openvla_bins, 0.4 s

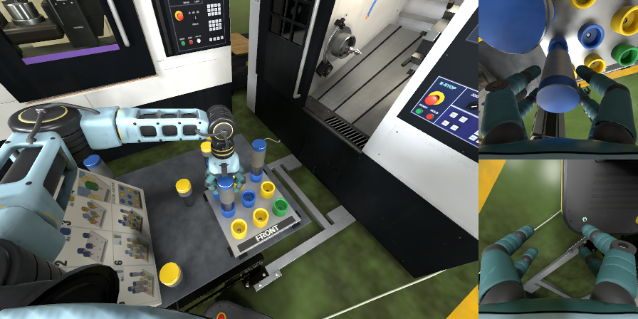R 234 745 677, 0 66 75, -96 -22 20, 63, tips 19 -40 131, 19 40 131, -19 40 131, -19 -40 131. L -41 81 596, 1 74 67, 99 -8 6, 46, tips 20 31 130, 19 -31 131, -19 -30 131, -19 30 131. Base. Head 17 49. Camera 1509, 0 -66 -75

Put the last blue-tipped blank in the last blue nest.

128 128 128 128 128 128 144 128 128 128 128 128 128 128 128 128 128 128 128 128 122 121 128 128 128 137 128 128 128 128 127 128 128 128 128 128 129 128 128 128 128 128 128
